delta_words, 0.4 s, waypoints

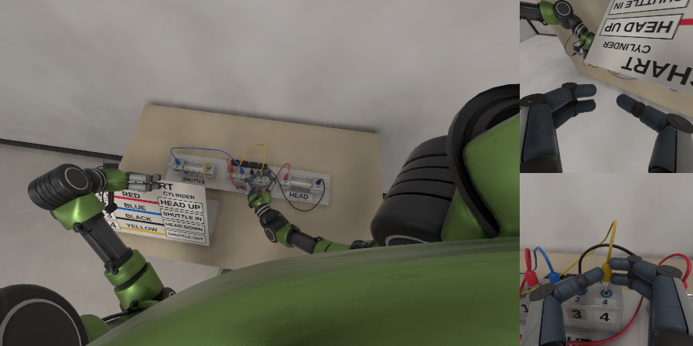R 6 867 384, 6 -4 100, 99 -11 -6, 6, tips 0 -12 128, 12 11 131, -12 11 131. L -297 642 259, 66 69 30, -74 53 41, 25, tips 0 22 130, 12 -21 130, -12 -21 130. Base. Head -19 67. Camera 1822, 0 92 40, 100 0 0

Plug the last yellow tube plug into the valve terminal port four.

R right 1 down 1 away 3 tipaway 0 close 6t500507496i500493496m500493496 L right 0 open 1t500500500i500500500m500500500 B500500500
